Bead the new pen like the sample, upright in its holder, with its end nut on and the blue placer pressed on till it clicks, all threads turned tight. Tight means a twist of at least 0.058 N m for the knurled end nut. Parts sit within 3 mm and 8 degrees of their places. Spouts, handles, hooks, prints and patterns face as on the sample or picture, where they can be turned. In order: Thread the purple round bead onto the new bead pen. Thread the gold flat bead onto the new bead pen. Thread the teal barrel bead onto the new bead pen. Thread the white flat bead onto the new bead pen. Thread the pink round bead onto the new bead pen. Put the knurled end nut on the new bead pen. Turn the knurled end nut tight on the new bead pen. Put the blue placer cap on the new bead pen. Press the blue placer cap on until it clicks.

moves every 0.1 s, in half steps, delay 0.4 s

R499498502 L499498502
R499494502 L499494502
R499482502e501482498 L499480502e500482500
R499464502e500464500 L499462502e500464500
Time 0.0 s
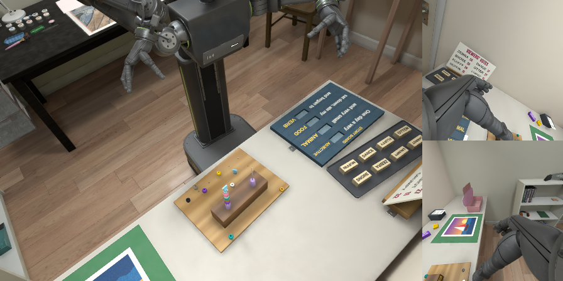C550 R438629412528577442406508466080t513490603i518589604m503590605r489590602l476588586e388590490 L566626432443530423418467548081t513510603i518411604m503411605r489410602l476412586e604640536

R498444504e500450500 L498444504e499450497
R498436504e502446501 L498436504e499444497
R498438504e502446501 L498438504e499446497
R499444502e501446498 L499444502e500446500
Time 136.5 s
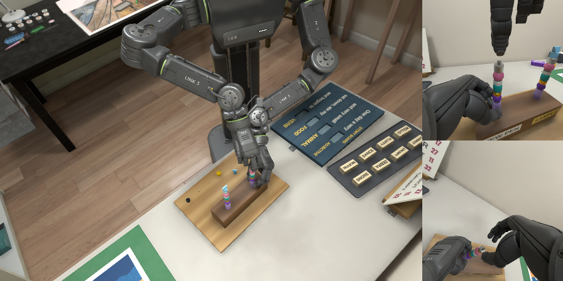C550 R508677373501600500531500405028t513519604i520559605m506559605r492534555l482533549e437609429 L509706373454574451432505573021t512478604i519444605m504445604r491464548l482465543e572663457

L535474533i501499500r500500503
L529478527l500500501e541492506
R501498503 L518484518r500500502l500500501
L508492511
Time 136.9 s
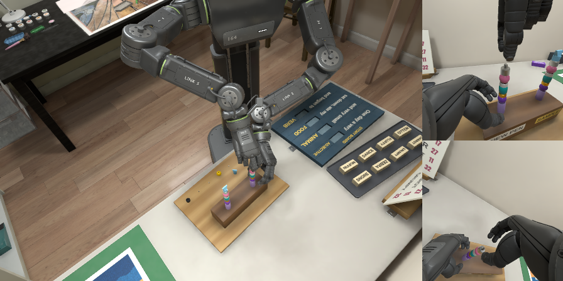C550 R508677373501600500531500405028t512519604i520559605m506559605r492534555l482533549e437609429 L513703377454574452432505573033t512484604i519438605m505438605r491465552l482467547e579663458

L505496504l500500501
Lr500501501
hold
hold
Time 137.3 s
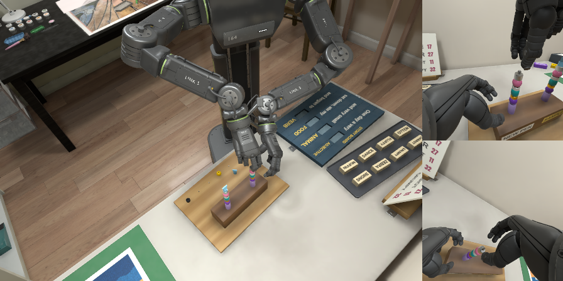C550 R508677373501600500531500405028t512519604i520559605m506559605r492534555l482533549e437610429 L517701380453574452432505574034t512484604i520437605m505438605r491465555l481466549e584662459

Rt500497501i500504501m500498499
Rt500489502i498513502m499487490 Ll501501501
Rt500479501i496523501m499479476
Rt500476498i494524497m500481467
Rt501481497i495516496m501491470
Rm501498481
Rt500496499
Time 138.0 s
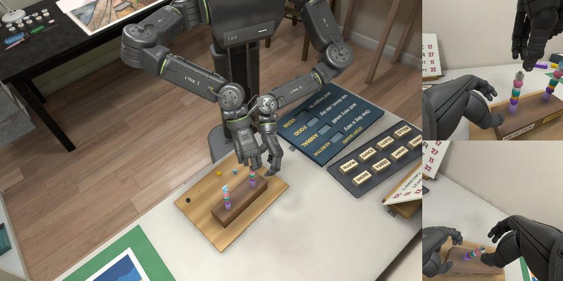C550 R508677373501600500531500405035t512512606i519568607m505551599r492534555l482533549e437609429 L517701380453574452432505574034t512484604i520437605m505438605r492466556l482467550e585662459

hold
Rt500502500i500497500
R493502505t500507501i500492497
R481508511501500498500t500510498i499489491
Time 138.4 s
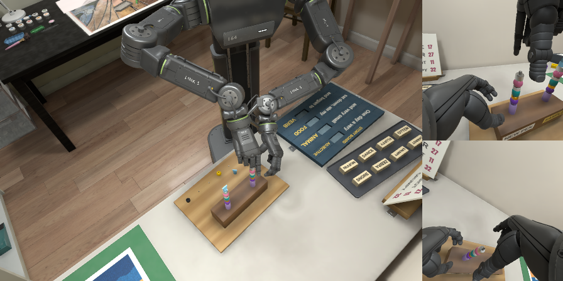C550 R508677373501600500531500405059t513490603i513586605m505537563r492534555l482533549e437609429 L517701380453574452432505574034t512484604i520437605m505438605r492466556l482467550e585662459

R461522521500502496500t500512493i500491489e463506513
R444536533501502494500t500513487i500491489
R435554544501504489500t500510489i501490494
R433570552502506486500t500510493i501490497
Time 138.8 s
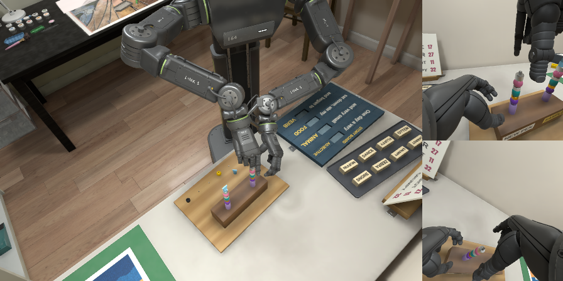C550 R508677373501600500531500405051t513494604i513579605m505537563r492534555l482533549e436610429 L517701380453574452432505574034t512484604i520437605m505438605r492466556l482467550e585662459

R445588555502506481500t501509497i501492499
R456598554502508481500t501511499i500494499
R471602551501508480500t501507500
R480600546501508480500t499500500i500497499m500500499e474568517
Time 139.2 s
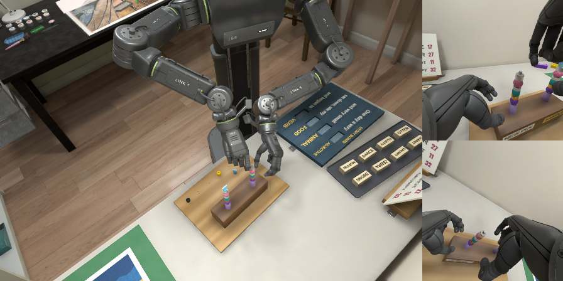C550 R499684378505600500530498404028t513510592i513565592m505537563r492534555l482533549e425614434 L517701380453574452432505574034t512484604i520437605m505438605r492466556l482467550e585662459

R488586539502506483500t499494500i500499500m500500499e482560514
R492570530502504486500t500500499i500498500m499500500e488550512
R496550522501504489500t501503500m500500501e494540508
R498534514
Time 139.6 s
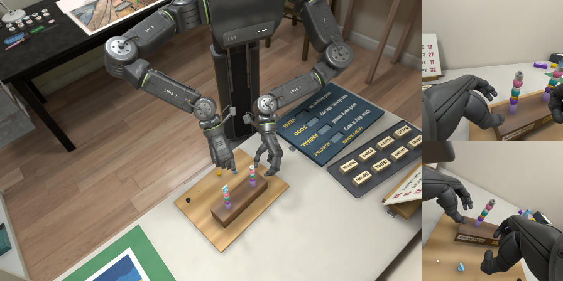C550 R491703388518598500524496403014t514520591i514558591m505537562r492534555l482533550e416627438 L517701380453574452432505574034t512484604i520437605m505438605r492466556l482467550e585662459

R497520510500502496500i500499500
R500510504t500506498i501493498m500500498r500500499l500500499
Rt500501500i500499500m500500499r500500501l500500501
R501500503t500501500i500502501
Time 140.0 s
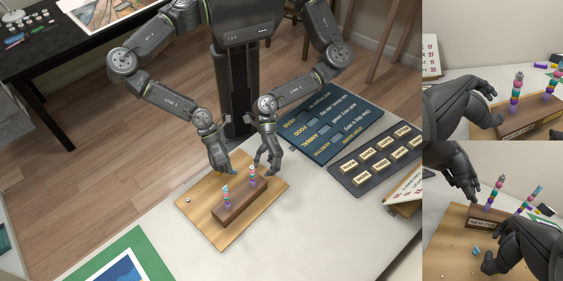C550 R490713392525597501522495402014t514520591i514557591m505537562r492534555l482533550e414634440 L517701380453574452432505574034t512484604i520437605m505438605r492466556l482467550e585662459

Rm500500501r500500501
hold
hold
R510508503
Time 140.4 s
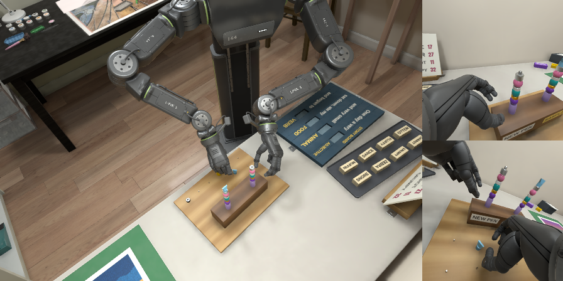C550 R490715392526596501521495402009t514523590i515553591m505537561r492534555l482533550e414635440 L517701380453574452432505574034t512484604i520437605m505438605r492466556l482467550e585662459

R517520502
R523532502
R523538502
R517534502
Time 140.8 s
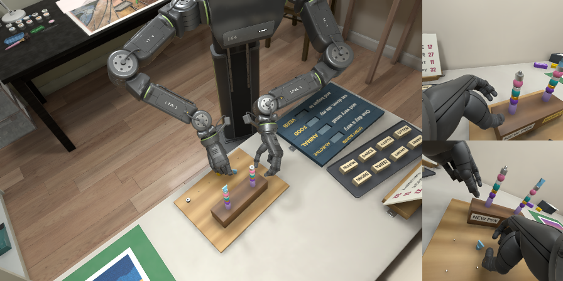C550 R490716392526596501521495402011t514523590i515557592m505537562r492534556l482533550e414635440 L517701380453574452432505574034t512484604i520437605m505438605r492466556l482467550e585662459

R512526503
R505516503
hold
hold
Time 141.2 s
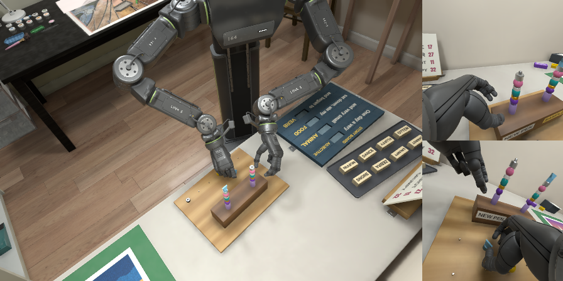C550 R494722392526596501521495402011t514523590i515557592m505537562r492534556l482533550e418640438 L517701380454574452432505574034t512484604i520437605m505438605r492466556l482467550e585662459

R501498503
hold
Rt500503500i500497500
R501498503500498500500t500505500i500495500
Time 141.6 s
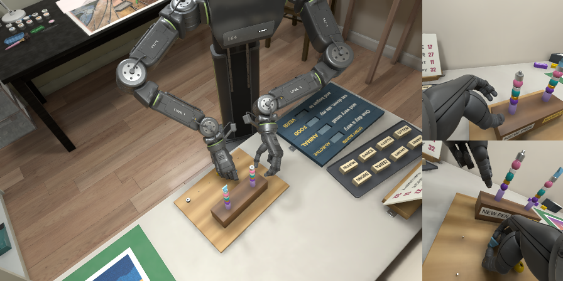C550 R494724392526596501521495402011t514523590i515557592m505537562r492534556l482533550e419642438 L517701380453574452432505574034t512484604i520437605m505438605r492466556l482467550e585662459

Ri500495500
Ri500494500
R501498503500498500500i501494500
Rt500501500i501494500
R501498503500498500500t500499499i500498498r500500499l501500499
Rt501502498i501497497m500500498r500500498l501500498
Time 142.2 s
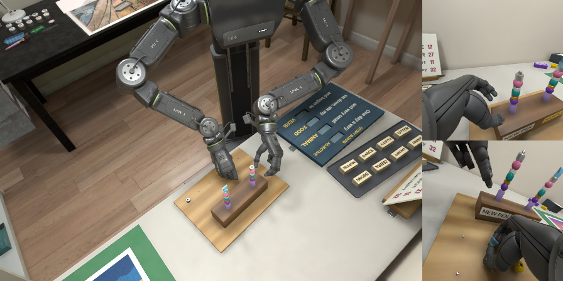C550 R494724392526596501522495403004t514527590i515551592m505537562r492534556l482533550e419641438 L517701380453574452432505574034t512484604i520437605m505438605r492466556l482467550e585662459

R500498500500498500500t501506497i501495496m500500497r500500497
R502490501t501506497i501496497l500500498
R502478501t501507498i501494498m500500497r500500498l500500498
R502456501498492499500r500500498l500500498
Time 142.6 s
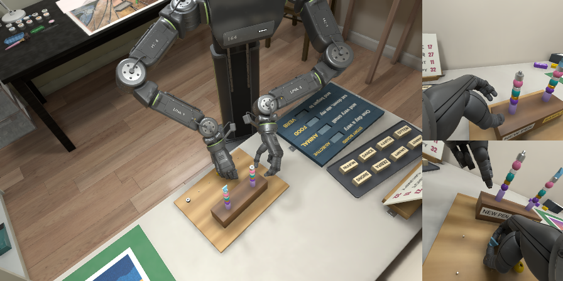C550 R494724392527596502523495403003t514527590i516548591m505537561r492534555l482533549e419641438 L517701380453574452432505574034t512484604i520437605m505438605r492466556l482467550e585662459

R500436496498480499500m500500497r500500498l500500498e493446497
R498418490500468500500r500500498e490424497
R493406481501462503500t501506497m500500497r500500498l500501498e494412499 Le498500499
R492402474502458501500e500408500 Le498500499
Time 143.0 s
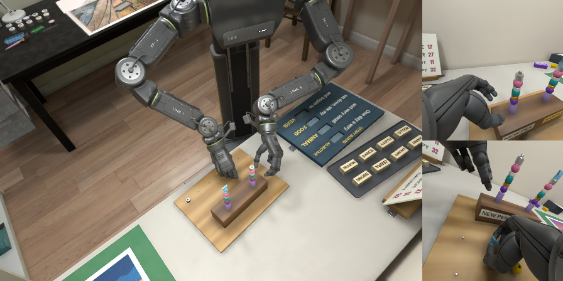C550 R494721392527596502524495403002t515528590i516548592m505537558r492534552l482533547e418639438 L517701380453574452432505574034t512484604i520437605m505438605r492466556l482467550e585662459

R491404469500458500500m500500498r500500498l500501498e516398494
R492412465501464498500e528400491 L501498503
R496424462498470499500
R500434462497474501500m500501499r500501499l500501499
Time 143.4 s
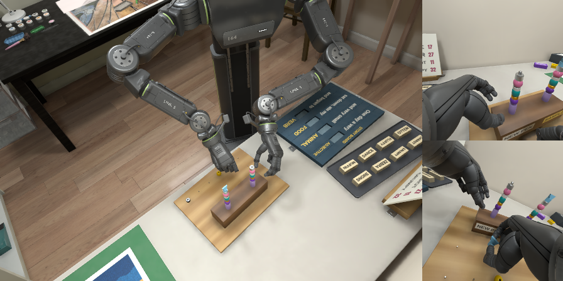C550 R493704389525597509547496412002t515528590i516548592m505537555r492534550l482534545e416626438 L517701380453574452432505574034t512484604i520437605m505438605r492466556l482467550e585662459

R507440461500470500500
R515438459500464500500
R529442454501458498500
R546452451501456498500r500501499
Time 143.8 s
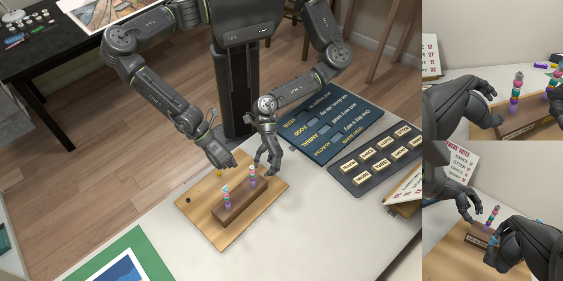C550 R492692382523597512562495422002t515528590i516548592m505537553r492534548l482535543e418614438 L517701380453574452432505574034t512484604i520437605m505438605r492466556l482467550e585662459

R557470456501460498500
R559484464498466499500
R551494476498476499500e570520465
R541498484498484499500e557514474
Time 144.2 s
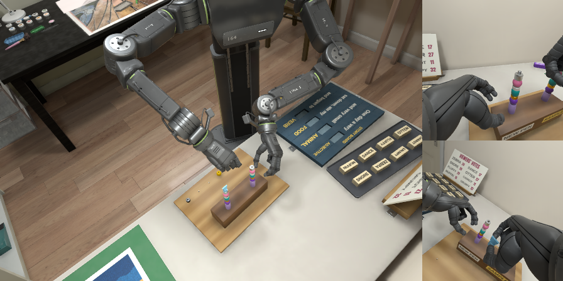C550 R496683375520596517577496436002t515528590i516548592m505538553r492535548l482536543e421621434 L516701380454574452432505574034t512484604i520437605m505438605r492466556l482467550e585662459

R528500491498490499500e542508482
R517500497
R509498500
hold
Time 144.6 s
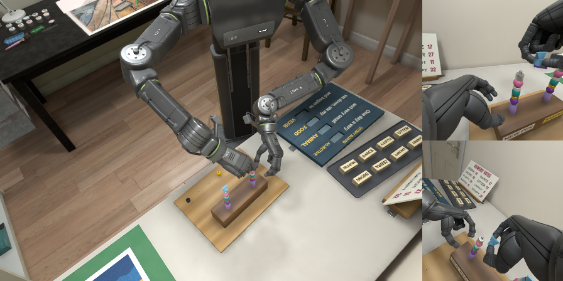C550 R505681369517596521587495450002t515528590i516548592m505538553r492535547l482536543e433625428 L517701380453574452432505574034t512484604i520437605m505438605r492466556l482467550e585662459

hold
hold
R504500511497498501500
R508504520496498503500
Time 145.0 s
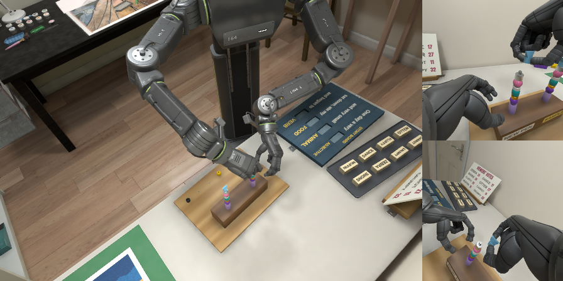C550 R507682368517596520588494452002t515528590i516548592m505538553r492535547l482536543e436625427 L516701380453574452432505574034t512484604i520437605m505438605r492466556l482467550e585662459

R512508526496498503500
R512510526496498503500
R508512520
R506512512
R502512505
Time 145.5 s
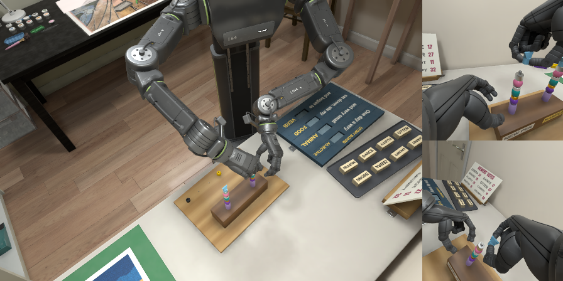C550 R508683371516597519588495453002t515528590i516548592m505538553r492535547l482536543e434625428 L517701380453574452432505574034t512484604i520437605m505438605r492466556l482467550e585662459

R501510503
hold
hold
hold
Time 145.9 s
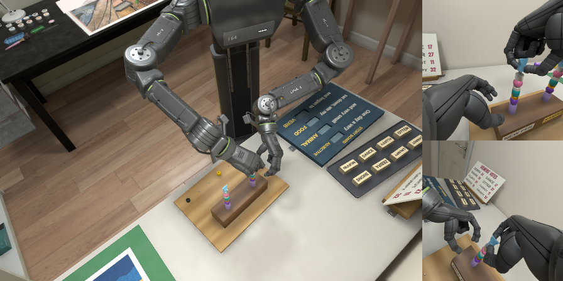C550 R509685372515597518589495454002t515528590i516548592m505538553r492535547l482536543e434625428 L517701380453574452432505574034t512484604i520437605m505438605r492466556l482467550e585662459

hold
Re500520500 Le496500498
R503498504e496540503
Re496554503
Re497560505
Re501564507
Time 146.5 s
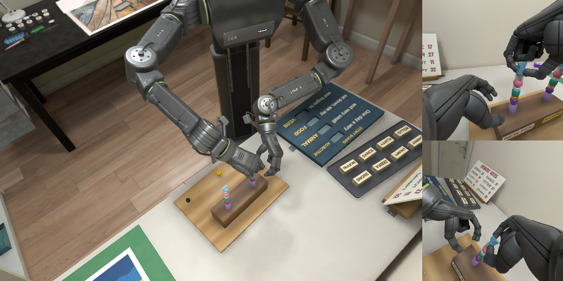C550 R509685372515597518589495454002t515528590i516548592m505538553r492535547l482536543e434626428 L517701380453574452432505574034t512484604i520437605m505438605r492466556l482467550e585662459

Re505568509
Re509566509
Rt501504498i501495497e514560507 L503498504
Rt500501499i500498499 L510498511
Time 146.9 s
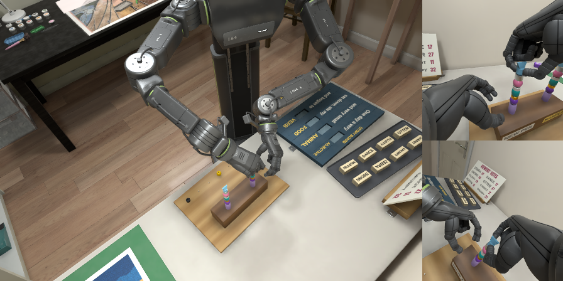C550 R509685372515597518589495454002t515528590i516548592m505538553r492535547l482536543e433636429 L517701380453574452432505574034t512484604i520437605m505438605r492466556l482467550e585662459

Rt500499500i500501500 L517498519
R501498503t500499500i500502500 L528498529
R501498503500502500500t500498500i500502500 L535498534
Rt500498500i500502500 L532500531
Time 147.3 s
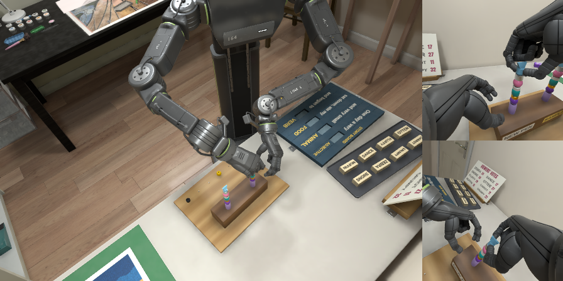C550 R509686372515597518589495454002t515528590i516548592m505538553r492535547l482536543e434646431 L517701381454574452432505574034t512484604i520437605m505438605r492466556l482467550e585662459

R501496503t499494500i499507500m500500501r500500501l500499501 L524500525
R500488500t499492501i498510500m500499505r500498503l500500502 L515500516
R497480496498498499500t499495501m500500505r500499505l500499503
R495470493m500500505l501498505 L505498504
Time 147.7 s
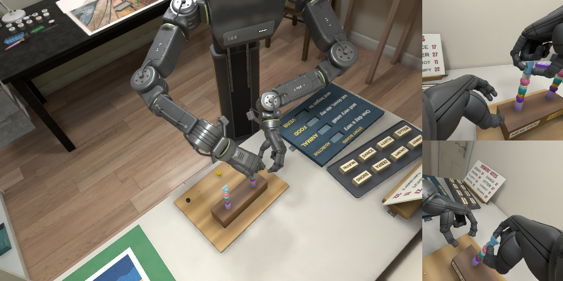C550 R508686372515597518588495453005t515526590i516550592m505538553r492535547l482536543e434646431 L521700385454574452432505574034t512484604i520437605m505438605r492466556l482467550e591663462

R495466491496502500500m500500505r500500502
R498468495488510497500r500500502l500500502
R501474498481518493500l500500501
R504478500475524488500r500500502l500500501
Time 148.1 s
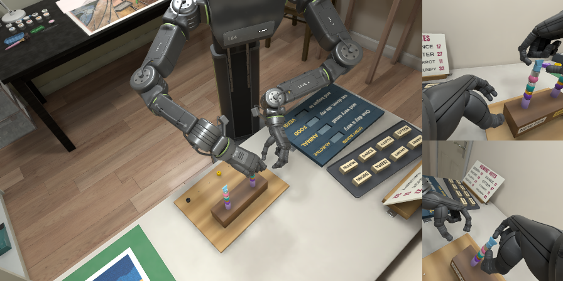C550 R508684371516597518588494453017t514519591i514559592m505537558r492534551l482535545e434645431 L524701387453574452432505574034t512484604i520437605m505438605r492466556l482467550e593663463

R508480502471528486500
R513484502469530485500r500500502l500500501
R516486503469530485500
R520490505469528485500
